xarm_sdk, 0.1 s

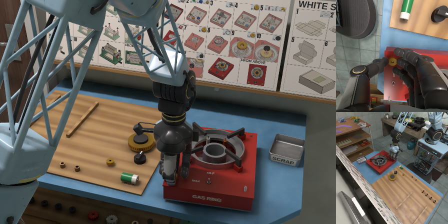R 558 -133 88, -1 0 -100, 98 19 -1, 19, tips 0 -20 175, 30 13 176, 0 22 178, -30 12 176. Camera -261 -446 857, 78 31 -55, 37 -93 0
arm.set_servo_cartesian([558.1, -133.5, 87.8, -179.7, -0.3, 101.2])
arm.set_gripper_position(105)
arm.move_thumb(0.0, -20.4, 174.6)
arm.move_index(30.3, 13.5, 175.8)
arm.move_middle(0.0, 21.8, 177.8)
arm.move_ring(-30.3, 12.2, 176.0)

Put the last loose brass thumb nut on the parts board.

arm.set_servo_cartesian([559.2, -133.4, 88.7, -179.9, -0.4, 128.2])
arm.set_gripper_position(22)
arm.move_thumb(0.0, -13.0, 171.8)
arm.move_index(30.3, 14.2, 175.9)
arm.move_middle(0.0, 13.7, 175.7)
arm.move_ring(-30.3, 12.4, 176.1)
